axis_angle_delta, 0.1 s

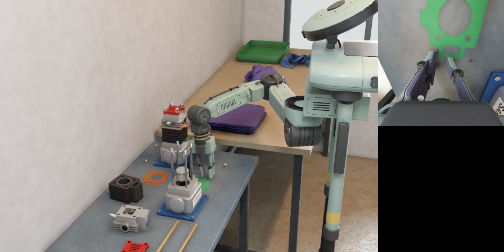R 586 -65 20, -12 1 -99, 99 -10 -12, 23. Base. Camera 188 1638 992, 24 -88 -40, -97 -25 -3

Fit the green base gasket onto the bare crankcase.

position: 0.2 1.8 -0.3; rotation: 0.56 0.81 -0.13 0.3; gripper: 2.4
base: 0.0 0.0 0.0
